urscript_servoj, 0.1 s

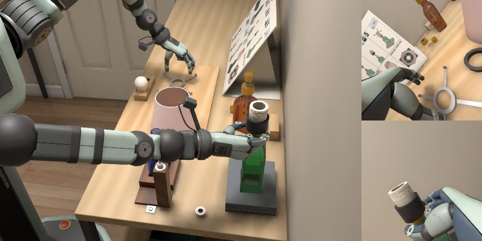R joints 90 -17 47 46 -8 24 30, 661 242 990, 25 95 -21, 97 -25 -1, 29, tips 13 10 104, 12 67 105, 5 37 62, -8 34 55. L joints 143 52 -67 103 -49 7 -50, 279 593 850, 1 0 -100, -95 -30 -1, 70, tips 12 2 105, 20 -81 106, 5 -81 105, -9 -34 55. Torso joints 727. Base. Camera 829 -372 1545, -38 67 -64, 89 46 -5
servoj([1.5685, -0.2906, 0.8240, 0.7996, -0.1319, 0.4128, 0.5190]) # right
rq_move(163) # right
set_thumb([0.013, 0.010, 0.104]) # right
set_index([0.012, 0.067, 0.105]) # right
set_middle([0.005, 0.037, 0.062]) # right
set_ring([-0.008, 0.034, 0.055]) # right
servoj([2.4879, 0.9141, -1.1714, 1.7988, -0.8520, 0.1279, -0.8679]) # left
rq_move(34) # left
set_thumb([0.012, 0.002, 0.105]) # left
set_index([0.020, -0.081, 0.106]) # left
set_middle([0.005, -0.081, 0.105]) # left
set_ring([-0.009, -0.034, 0.055]) # left
set_torso([0.727])
set_base([0.000, 0.000, 0.0000])

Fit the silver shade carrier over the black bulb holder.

servoj([1.5669, -0.2933, 0.8242, 0.7951, -0.1300, 0.4105, 0.5191]) # right
rq_move(164) # right
set_thumb([0.012, 0.010, 0.104]) # right
set_middle([0.005, 0.037, 0.063]) # right
set_ring([-0.008, 0.034, 0.056]) # right
servoj([2.4906, 0.9064, -1.1876, 1.8372, -0.8689, 0.1430, -0.8924]) # left
rq_move(33) # left
set_base([0.000, 0.000, -0.0002])
